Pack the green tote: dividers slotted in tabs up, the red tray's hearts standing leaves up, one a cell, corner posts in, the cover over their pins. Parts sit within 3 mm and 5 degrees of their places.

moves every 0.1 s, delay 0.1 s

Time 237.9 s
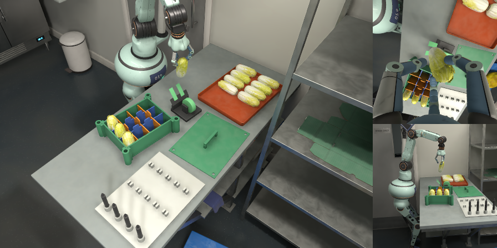C548 R491708540505598518557512419044t500473644i528513646m471513646e457630608

R454491478494508501500
R454494478495507500500
R453496477495508500500
R453498477494508501500
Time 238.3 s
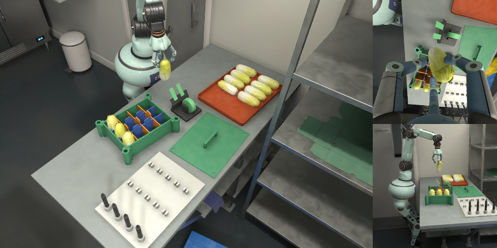C548 R474704531507599510548506413044t500473644i528513646m471513646e453629609

R454500478494508501500
R454503478494508500500
R455507478495508500500
R456511478495508500500
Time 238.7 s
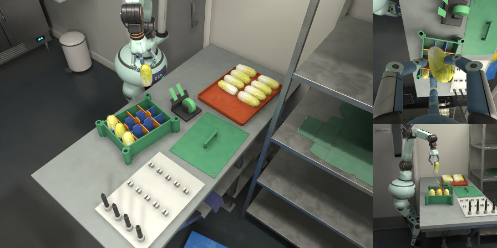C548 R454704521508600501538498407044t500473644i528513646m471513646e450629606

R457515478494508501500
R461521481494508501500
R465527483494508500500
R473535487495507500500
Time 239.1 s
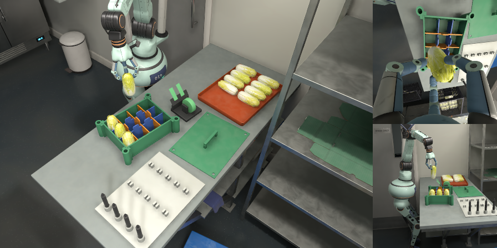C548 R435709512508599493526491404044t500473644i528513646m471513646e446631600

R482539491496506500500
R491535495497504500500
R497529498498502501500
R500519500
